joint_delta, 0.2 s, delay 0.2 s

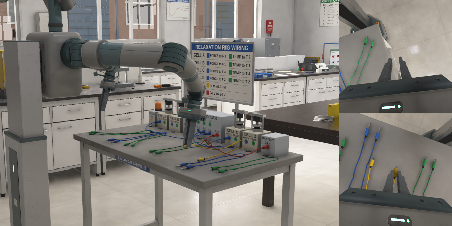R joints 92 66 -119 104 -89 77 25, 462 -472 55, -25 -5 -97, -19 98 0, 12. L joints 81 59 -94 114 -89 91 46, 466 340 118, -25 5 -97, 16 99 0, 23. Torso joints 784. Base. Camera -801 -2045 542, 59 79 -17, 80 -60 -1

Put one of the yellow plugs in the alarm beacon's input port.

R510328511577461530426489 L500501500501500499500500 B500500500
